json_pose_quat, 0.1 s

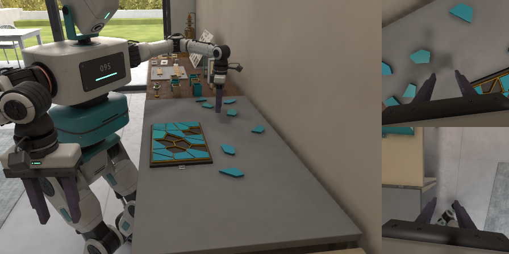R 390 -421 142, 0 0 -100, -86 -50 0, 55. L 384 455 68, 0 -1 -100, 33 -94 1, 61. Base. Camera 838 -666 568, -42 79 -45, 88 47 0
{"right": {"position": [0.390, -0.421, 0.142], "rotation": [0.000, -0.867, 0.498, 0.000], "gripper": 0.055}, "left": {"position": [0.384, 0.455, 0.068], "rotation": [0.005, 0.986, 0.168, -0.003], "gripper": 0.061}, "base": [0.000, 0.000, 0.000]}

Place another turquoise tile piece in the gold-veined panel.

{"left": {"position": [0.375, 0.517, 0.063], "rotation": [0.001, 0.973, 0.232, 0.000]}}
